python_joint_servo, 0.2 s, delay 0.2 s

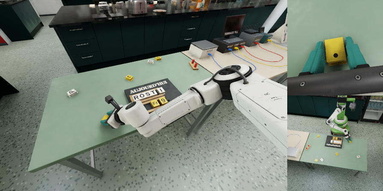R joints 44 77 -125 117 5 -40 -101, 848 183 23, 59 48 -65, 63 -77 0, 42. Torso joints 374. Base. Head -29 47. Camera 512 156 495, 60 -33 -73, -48 -87 0
arm.servo_j([0.776, 1.343, -2.187, 2.033, 0.096, -0.698, -1.767])
arm.gripper.move(0.042)
torso.move(0.374)
base.move(0.000, 0.000, 0.000)
head.move(-0.506, 0.821)

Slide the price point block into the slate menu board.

arm.servo_j([0.775, 1.345, -2.186, 2.034, 0.097, -0.699, -1.766])
arm.gripper.move(0.026)
